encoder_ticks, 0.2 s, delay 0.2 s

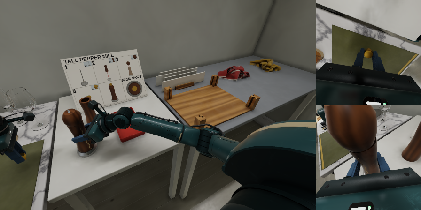R joints 42 26 -50 93 59 -39 -12, 573 5 94, 52 73 -44, 81 -58 0, 45. L joints 83 23 -88 53 -95 86 119, 607 202 70, -1 1 -100, -100 2 1, 24. Torso joints 329. Base. Camera 102 -48 511, 67 -44 -60, -55 -83 0
2522,2345,1475,3103,2715,1608,1908,45,2987,2311,1045,2651,967,3024,3401,24,329,0,0,2048

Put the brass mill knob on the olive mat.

2522,2345,1475,3101,2716,1610,1905,36,2943,2297,1035,2618,952,2974,3386,0,329,0,0,2048
